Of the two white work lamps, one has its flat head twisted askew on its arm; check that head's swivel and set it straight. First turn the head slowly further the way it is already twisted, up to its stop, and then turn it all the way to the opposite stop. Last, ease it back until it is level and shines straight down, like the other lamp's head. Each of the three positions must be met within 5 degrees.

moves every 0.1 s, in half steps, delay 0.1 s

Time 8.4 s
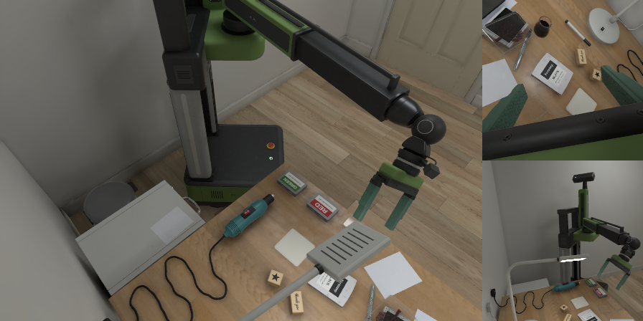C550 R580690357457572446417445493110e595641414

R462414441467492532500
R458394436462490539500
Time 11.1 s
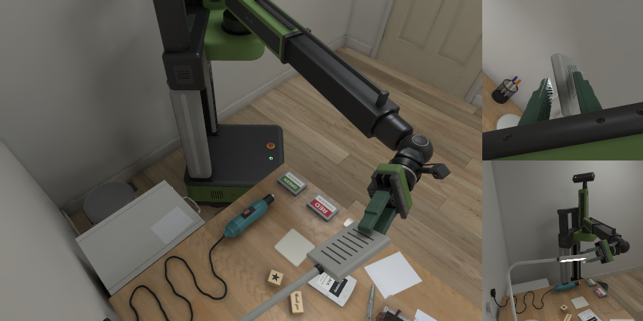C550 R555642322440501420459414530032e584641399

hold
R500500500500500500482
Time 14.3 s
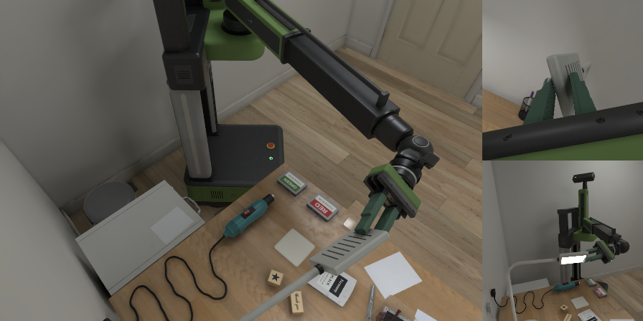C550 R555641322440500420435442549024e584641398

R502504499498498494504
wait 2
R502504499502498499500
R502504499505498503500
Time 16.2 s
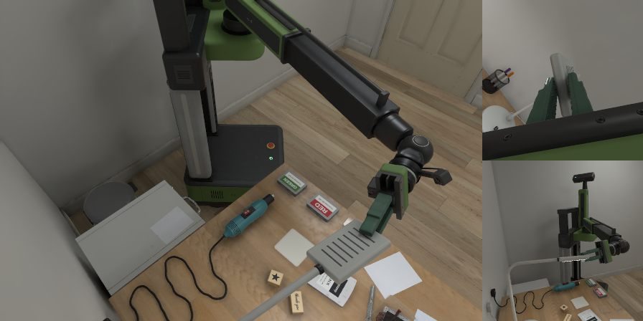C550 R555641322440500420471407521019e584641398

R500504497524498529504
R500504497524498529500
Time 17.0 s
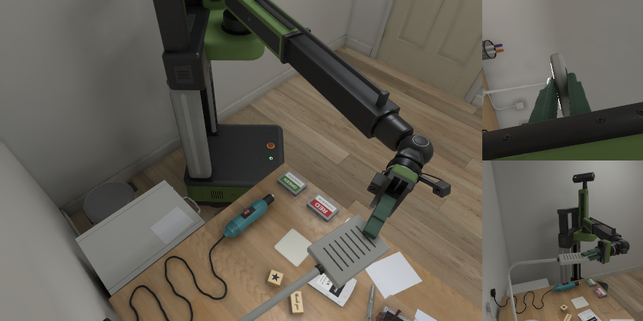C550 R555641322440500420507400495016e584641398

R499494498522500534500
R499494498522500534500
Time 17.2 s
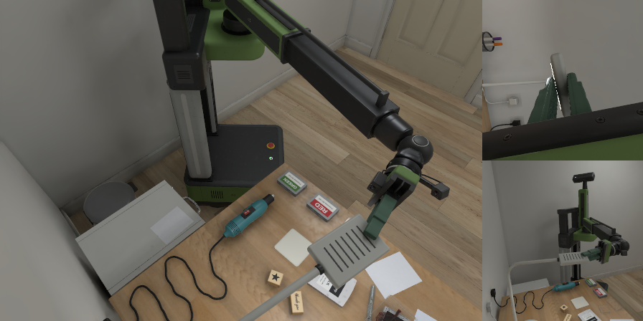C550 R555641322440500420515402489017e584641398

R499494498522500534504
R499494498522500534500
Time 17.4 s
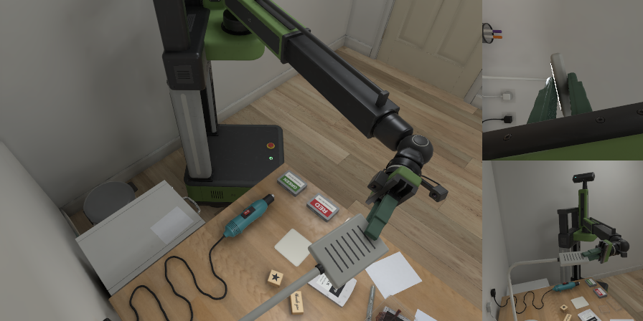C550 R555641322440500420523404482018e584641398

R499494498522500534504
R499494498523500535500
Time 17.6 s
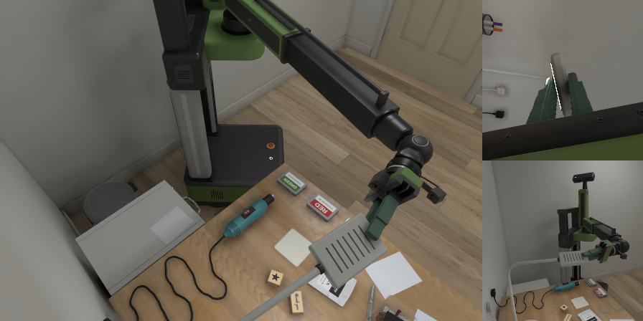C550 R555641322440500420531408476019e584641398

R497494497523500535504
R497494497523500535500
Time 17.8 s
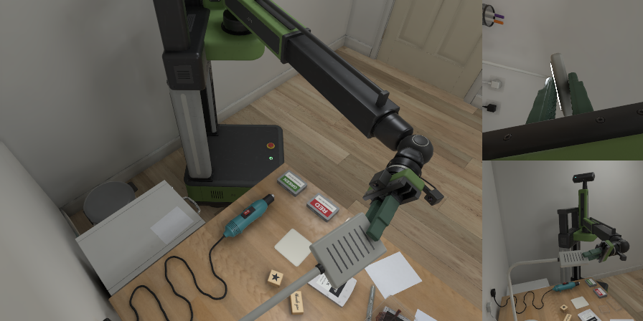C550 R555641322440500420539413470020e584641398

R499494496521500532504
R500496497518498529500
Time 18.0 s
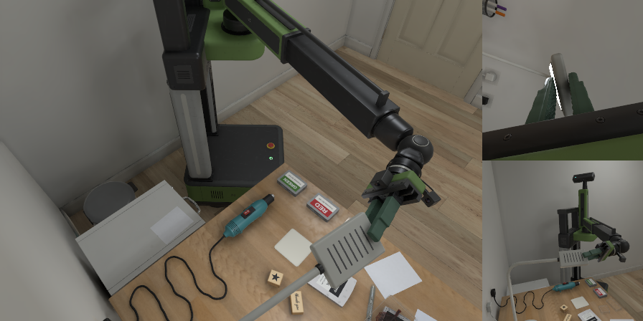C550 R555641322440500420547419465021e584641398

R500496497516498526500
R500496497513498523504
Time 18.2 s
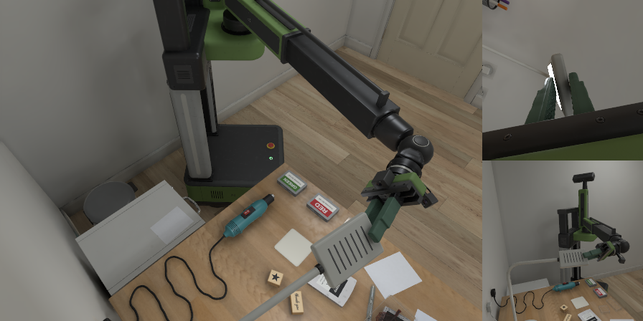C550 R555641322440500420552424461021e584641398

R500494497511498520500
R500496497510498518500
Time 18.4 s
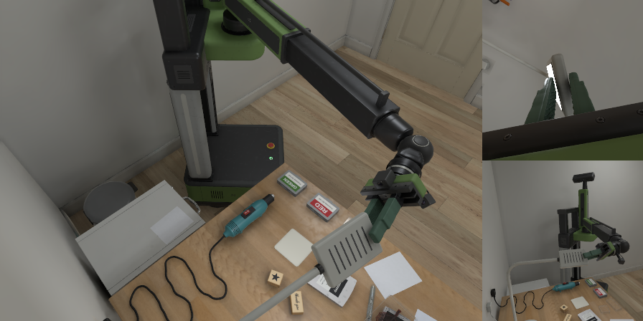C550 R555641322440500420555428458022e584641398

R500496497511498517500
R500496497511498517500
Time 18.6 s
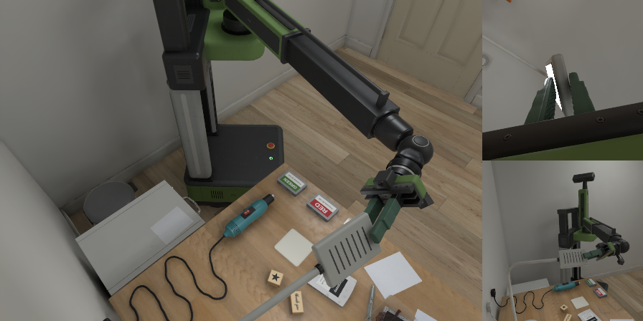C550 R555641322440500420559433455022e584641398

R500496497510498515504
R500496497510498515500
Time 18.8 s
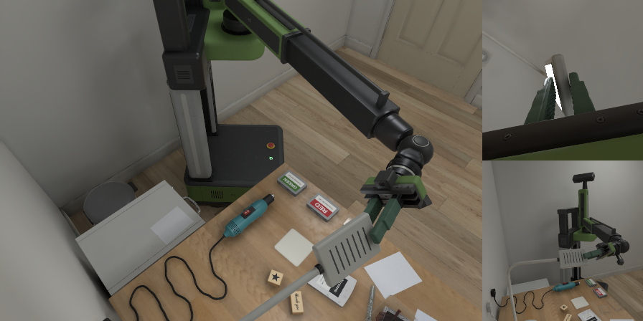C550 R555641322440500420561435454022e584641398

R500496497509498514500
R500494497509498514500
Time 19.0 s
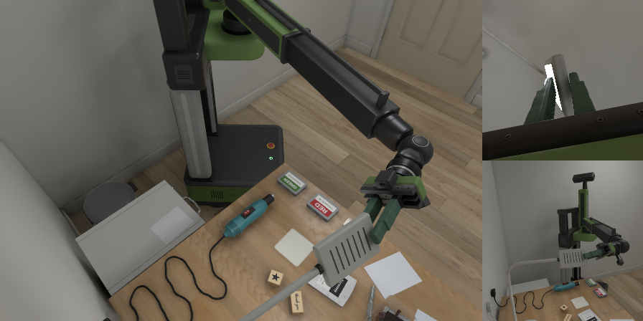C550 R555641322440500420563439452023e584641398

hold
R499494498505498509504
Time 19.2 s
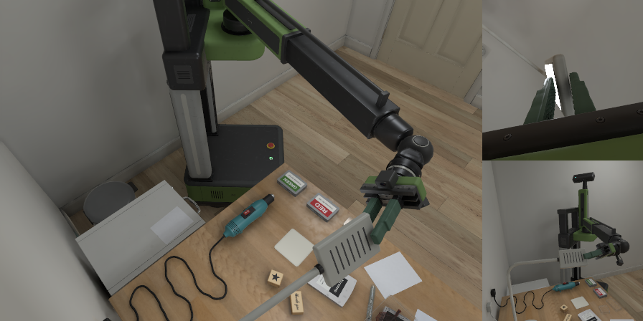C550 R555641322440500420564441451023e584641398

hold
hold
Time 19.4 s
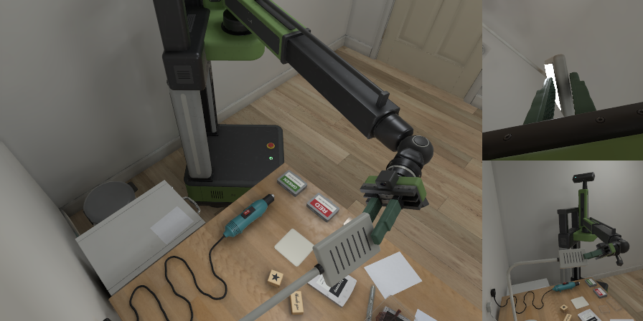C550 R555641322440500420565442451023e584641398

hold
R499494498500498503500
R499494498497498500500
R499494498493498495500
R499494498490498488500
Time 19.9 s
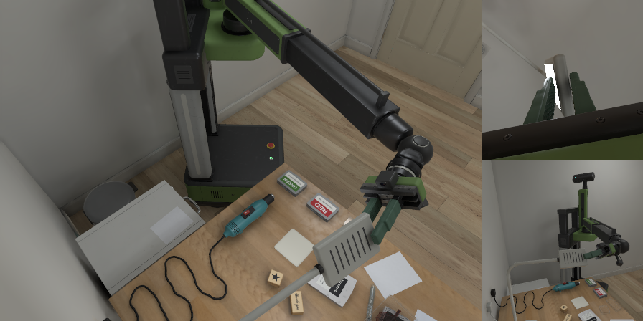C550 R555641322440500420565442451023e584641398

R502494499485498481500
R502496499481498477500
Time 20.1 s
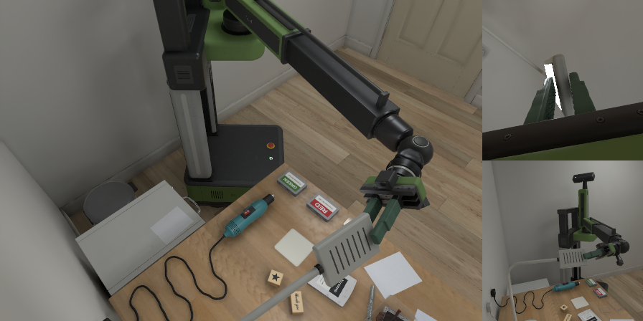C550 R555641322440500420563439452023e584641398

R502496499479498474500
R500496500477498472504
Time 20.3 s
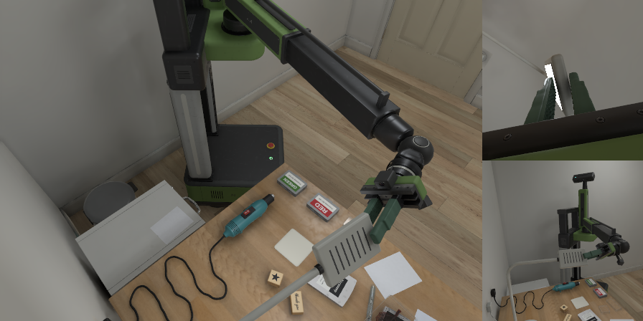C550 R555641322440500420559433455022e584641398

R499496498477498472500
R499496498479498474500
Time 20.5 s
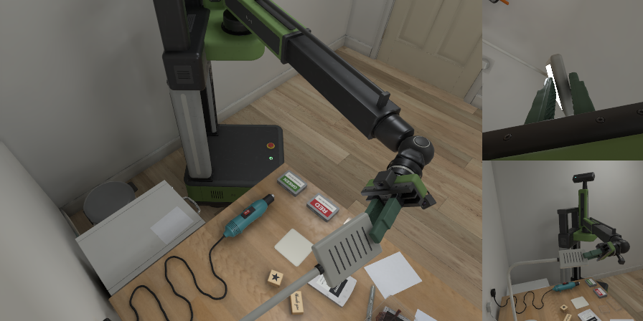C550 R555641322440500420555428458022e584641398

R499496498479498474504
R499496498479498474500
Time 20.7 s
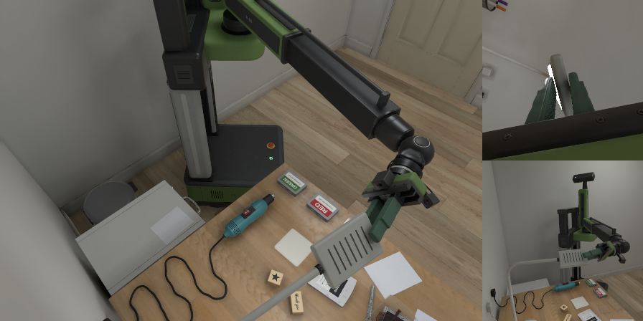C550 R555641322439500420548420464021e584641398

R499496498479498474500
R499496498479496474504
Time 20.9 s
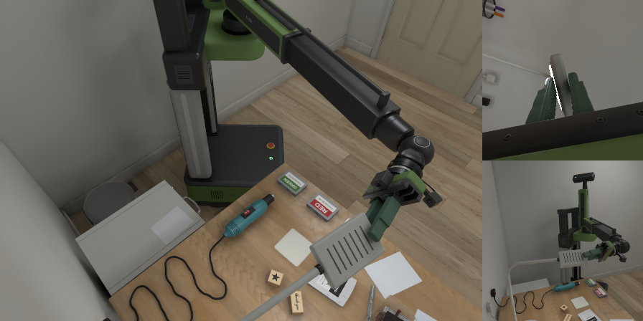C550 R555641322439500420541414469020e584641398

R499496498479496474500
R499496498479498474500
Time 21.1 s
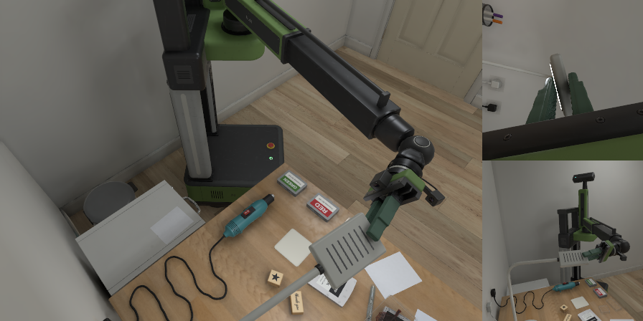C550 R555641322440500420535410474019e584641398

R499496498479498474504
R499496498480498475500
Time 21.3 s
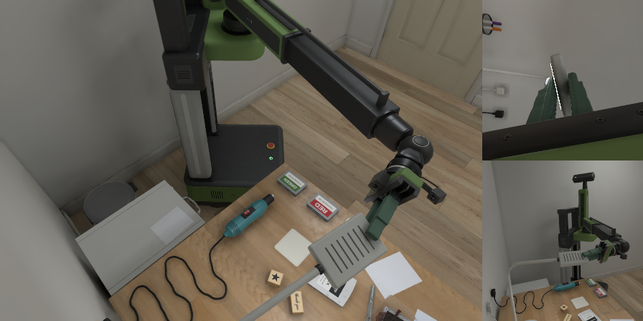C550 R555641322440500420528406479019e584641398

R499496498480498475504
R499496498480498475500
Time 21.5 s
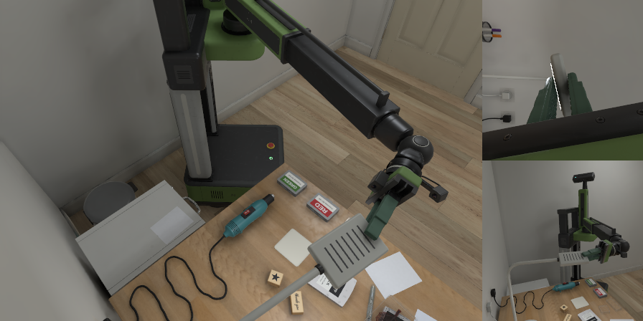C550 R555641322440500420520403485018e584641398

R499498498481500477500
R499498498484500480504
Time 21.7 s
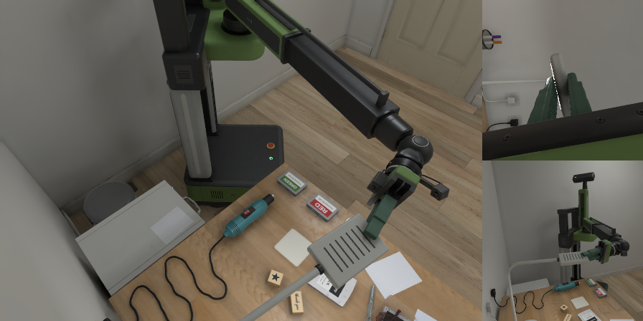C550 R555641322440500420515402489017e584641398

R500500497488500482500
R500500497490500488500
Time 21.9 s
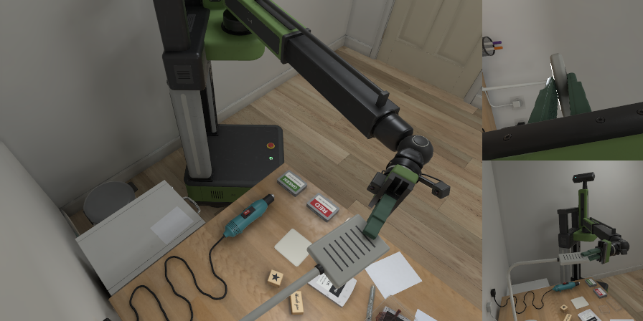C550 R555641322440500420506400495016e584641398

R500500497492498491504
R500500497495498494500
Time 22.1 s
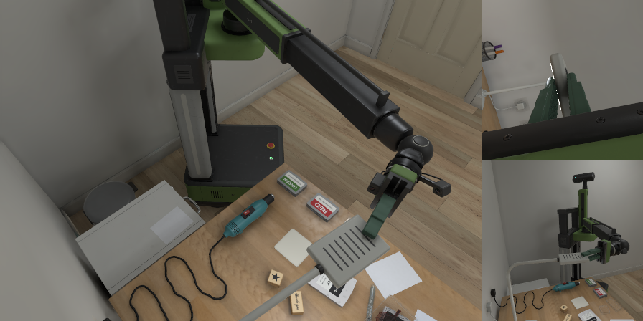C550 R555641322440500420502400498016e584641398

hold
hold
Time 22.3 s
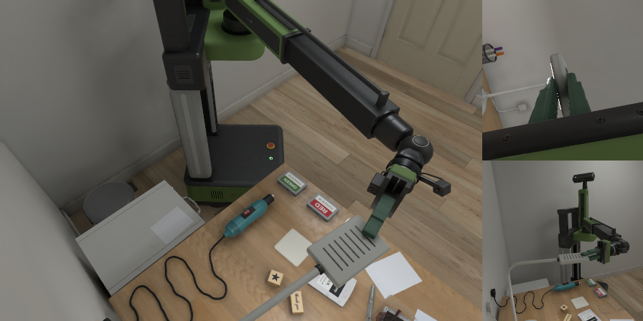C550 R555641322440500420500400500016e584641398

hold
R499502498502500499517
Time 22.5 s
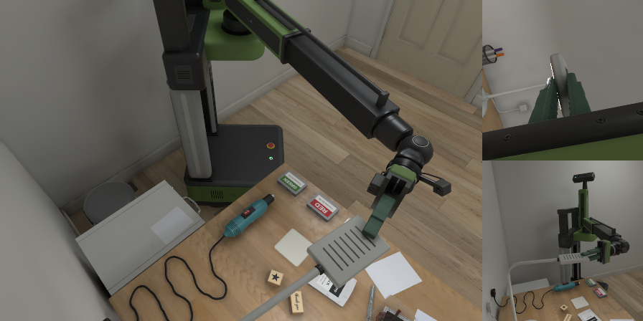C550 R555641322440500420500400500016e584641398

hold
hold
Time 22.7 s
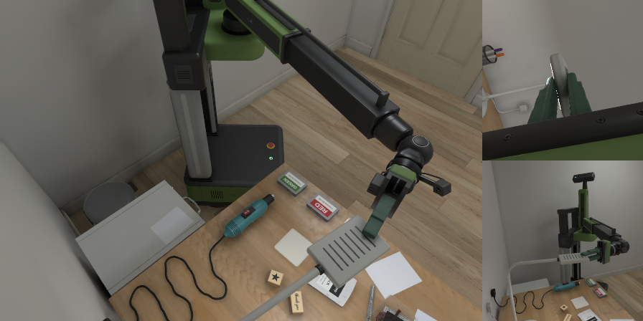C550 R555641322440500420500400500024e584641398

R501500502500498500500
R501498502500498500522
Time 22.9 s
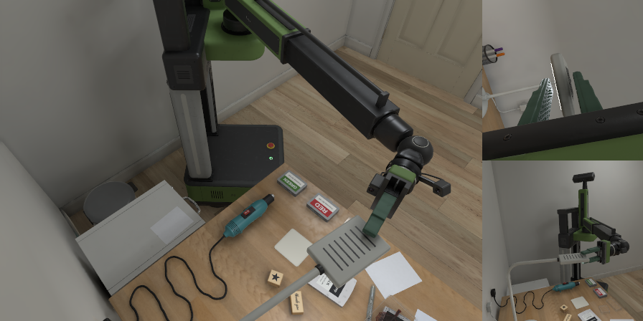C550 R554641322440500420499400500033e583641398

R504498505
R509500508500500500530
